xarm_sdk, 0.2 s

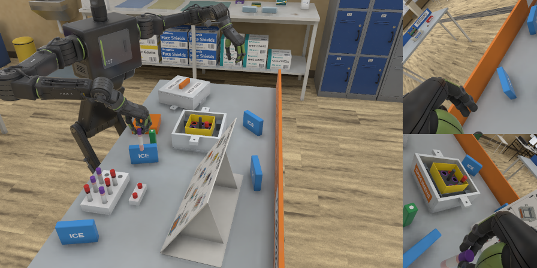R 468 -212 202, -1 0 -100, 47 88 -1, 10, tips 15 32 124, 24 57 125, 6 58 125, -10 42 57, -22 42 52. L 468 389 295, 0 0 -100, -100 0 0, 30, tips 15 -24 125, 23 -69 126, 6 -69 125, -10 -40 66, -22 -39 59. Base. Camera 1288 -823 865, -53 63 -57, 77 64 -1
right.set_servo_cartesian([468.0, -212.1, 201.9, -179.6, -0.5, 152.1])
right.set_gripper_position(92)
right.move_thumb(14.5, 31.9, 124.4)
right.move_index(23.8, 56.9, 125.4)
right.move_middle(6.0, 57.7, 125.4)
right.move_ring(-10.2, 41.7, 56.9)
right.move_little(-21.7, 41.6, 51.6)
left.set_servo_cartesian([468.2, 389.2, 295.0, 179.8, 0.2, -90.1])
left.set_gripper_position(264)
left.move_thumb(15.0, -24.3, 124.6)
left.move_index(23.4, -69.1, 125.9)
left.move_middle(5.9, -69.2, 125.3)
left.move_ring(-9.9, -40.0, 66.0)
left.move_little(-21.6, -39.4, 59.4)
base.move(0.0, 0.0, 0.0)

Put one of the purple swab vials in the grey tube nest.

right.set_servo_cartesian([476.9, -158.3, 210.9, -179.5, -0.6, 154.1])
right.set_gripper_position(0)
right.move_thumb(15.0, 40.8, 121.8)
right.move_index(22.8, 52.9, 124.4)
right.move_middle(5.7, 53.8, 124.3)
right.move_ring(-10.5, 42.1, 56.7)
right.move_little(-21.2, 41.0, 51.9)
left.set_servo_cartesian([467.9, 389.2, 295.7, 179.9, 0.1, -90.1])
left.set_gripper_position(269)
left.move_thumb(15.1, -24.2, 124.6)
left.move_middle(5.8, -69.3, 125.2)
left.move_little(-21.7, -39.4, 59.0)
base.move(-0.1, -0.1, 0.0)
